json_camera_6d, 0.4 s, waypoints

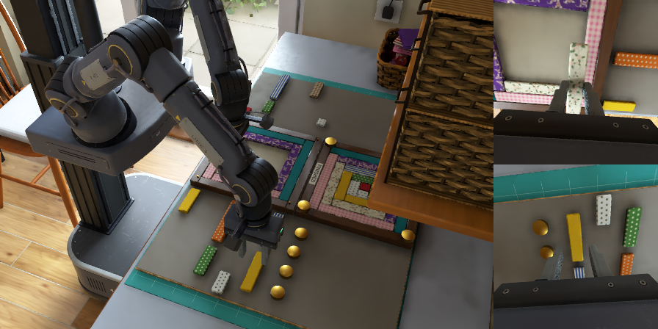R 15 189 1076, 1 71 71, -93 -26 27, 40. L -35 -12 1279, 1 71 70, -37 66 -66, 24. Camera 1716, -1 -71 -70
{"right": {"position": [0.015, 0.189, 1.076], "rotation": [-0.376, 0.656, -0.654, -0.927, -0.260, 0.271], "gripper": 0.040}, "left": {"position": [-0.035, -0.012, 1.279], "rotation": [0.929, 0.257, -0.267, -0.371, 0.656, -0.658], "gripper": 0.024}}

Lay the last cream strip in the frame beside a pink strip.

{"right": {"position": [0.015, 0.211, 1.098], "rotation": [-0.376, 0.656, -0.654, -0.927, -0.260, 0.271], "gripper": 0.040}, "left": {"position": [0.001, 0.008, 1.286], "rotation": [0.928, 0.291, -0.231, -0.369, 0.658, -0.656], "gripper": 0.000}}
